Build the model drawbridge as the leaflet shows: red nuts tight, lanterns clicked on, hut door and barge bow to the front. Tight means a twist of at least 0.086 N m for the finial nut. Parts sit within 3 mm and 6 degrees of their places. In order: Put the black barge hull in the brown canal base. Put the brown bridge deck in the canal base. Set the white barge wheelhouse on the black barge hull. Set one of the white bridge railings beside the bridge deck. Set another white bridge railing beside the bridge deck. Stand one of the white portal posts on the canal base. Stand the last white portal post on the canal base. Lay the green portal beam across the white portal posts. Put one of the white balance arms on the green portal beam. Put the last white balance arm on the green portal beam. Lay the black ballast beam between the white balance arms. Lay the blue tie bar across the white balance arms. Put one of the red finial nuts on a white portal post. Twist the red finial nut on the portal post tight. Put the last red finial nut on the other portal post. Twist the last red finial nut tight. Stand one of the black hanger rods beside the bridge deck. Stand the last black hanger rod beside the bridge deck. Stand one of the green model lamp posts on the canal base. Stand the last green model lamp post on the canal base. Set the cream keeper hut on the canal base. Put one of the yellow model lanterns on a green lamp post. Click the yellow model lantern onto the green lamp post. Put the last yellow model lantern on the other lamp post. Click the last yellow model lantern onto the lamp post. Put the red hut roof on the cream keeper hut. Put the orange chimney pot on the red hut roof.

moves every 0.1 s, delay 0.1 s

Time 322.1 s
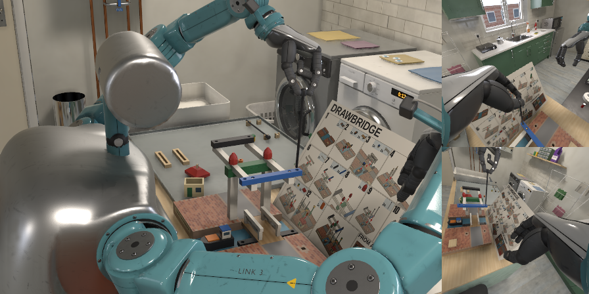C524 R571599435466593515539500592032t515523624i521570625m504570625e539600369 L542583508502584445400501498001t515464624i516441625m507455563e466579573

L500502499
L500505500
L500506500
L500504500
hold
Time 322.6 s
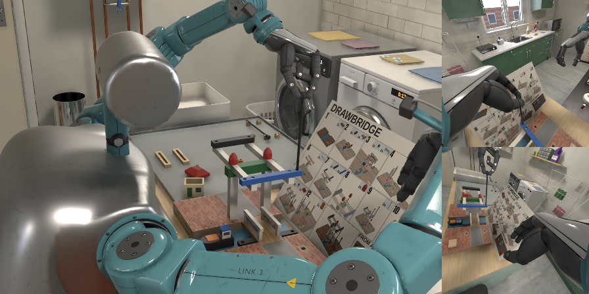C524 R571599435466593515539500592032t515523624i521570625m504570625e539600369 L542585508503583445400502498001t515464624i516441625m507455563e465580574

hold
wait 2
L500504500
L499509500
L499518501
L500525501e494508508
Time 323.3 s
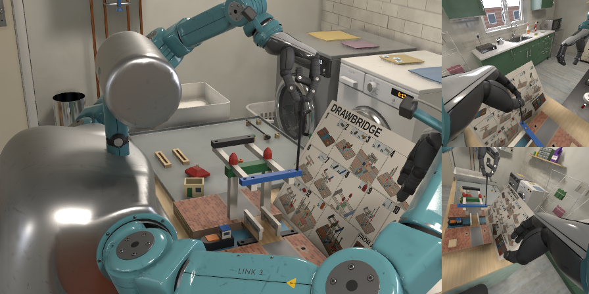C524 R571599435466593515539500592032t515523624i521570625m504570625e539600369 L542587508503583445400502498001t515464624i516441625m507455563e465581575

L500527500
L500527500
L500528500
L500528500
L500528500
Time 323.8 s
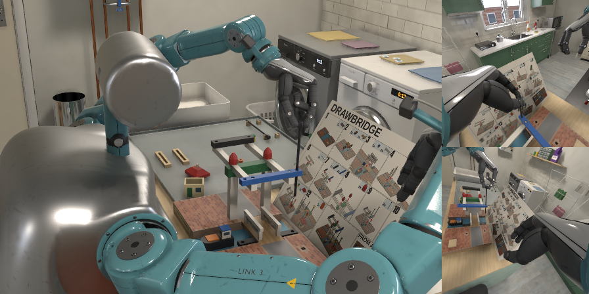C524 R571599435466593515539500592032t515523624i521570625m504570625e539600369 L541601508503583445400502498001t515464624i516441625m507455563e463587579

L500528500
L499527500
L499527500e496507505
L500522500e498505503
L500515500
